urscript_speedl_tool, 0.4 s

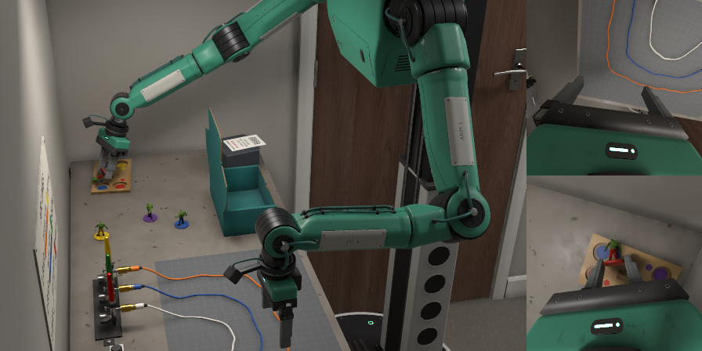R -465 1106 1970, -30 93 -23, -62 0 79, 38. L 31 974 1144, 0 100 0, -28 0 96, 110. Base. Camera 1966, 0 49 87, 100 -1 0

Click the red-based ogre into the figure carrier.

speedl(in_tool([0.008, -0.073, -0.087, 0.24, 0.03, -0.52]), a=5) # right
rq_move(190) # right
speedl(in_tool([0.000, 0.001, -0.001, 0.00, 0.00, 0.00]), a=5) # left
rq_move(0) # left
set_base([0.000, 0.000, 0.000])
